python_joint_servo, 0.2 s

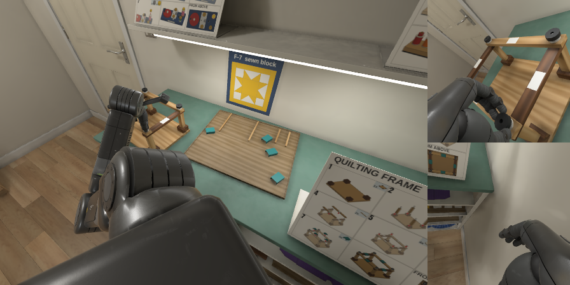R joints 119 101 -112 137 -105 82 -133, 277 -376 204, -25 4 -97, 95 -16 -26, 96, tips 15 -12 123, 21 106 124, 4 106 125, -13 107 122, -28 104 102. L joints -34 24 84 126 25 -99 30, 31 660 174, -2 8 -100, -9 -99 -8, 20, tips 15 -29 124, 23 -65 125, 6 -64 126, -11 -43 56, -22 -42 51. Torso joints 365. Base. Head 62 46. Camera 27 72 619, 33 62 -72, 88 -47 0
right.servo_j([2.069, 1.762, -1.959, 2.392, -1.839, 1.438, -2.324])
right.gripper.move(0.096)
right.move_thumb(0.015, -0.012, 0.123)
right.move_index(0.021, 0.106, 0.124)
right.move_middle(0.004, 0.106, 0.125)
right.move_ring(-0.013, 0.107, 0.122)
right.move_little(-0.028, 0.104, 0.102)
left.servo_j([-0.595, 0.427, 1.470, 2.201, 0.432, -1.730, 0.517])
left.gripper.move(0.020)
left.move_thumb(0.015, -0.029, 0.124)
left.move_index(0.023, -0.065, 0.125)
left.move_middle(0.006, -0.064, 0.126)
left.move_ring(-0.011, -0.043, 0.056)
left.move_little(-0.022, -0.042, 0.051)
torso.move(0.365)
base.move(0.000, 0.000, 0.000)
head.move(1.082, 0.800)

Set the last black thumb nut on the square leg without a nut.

left.servo_j([-0.641, 0.394, 1.547, 2.163, 0.643, -1.607, 0.287])
left.gripper.move(0.005)
left.move_thumb(0.016, -0.044, 0.120)
left.move_index(0.022, -0.059, 0.123)
left.move_middle(0.006, -0.057, 0.123)
left.move_little(-0.021, -0.041, 0.051)
